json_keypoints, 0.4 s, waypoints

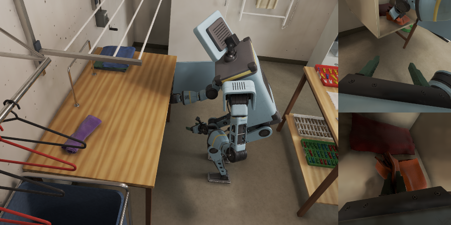R 609 -269 472, 65 -44 -62, -5 -84 54, 10. L 305 29 530, 53 -63 -57, -77 -64 -1, 80. Base. Camera 400 1460 1994, 5 -73 -69, -99 -12 6
{"right": {"points": [530.9, -215.5, 546.1, 609.3, -256.3, 463.6, 607.7, -281.2, 479.8]}, "left": {"points": [241.6, 105.0, 597.9, 266.7, -2.5, 529.3, 343.6, 61.0, 530.4]}, "base": [0.0, 0.0, 0.000]}

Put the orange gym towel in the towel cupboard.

{"right": {"points": [530.2, -192.3, 532.3, 609.0, -238.0, 453.1, 607.8, -259.0, 468.2]}, "left": {"points": [241.6, 104.9, 598.2, 266.5, -2.6, 529.5, 343.4, 61.0, 530.4]}}
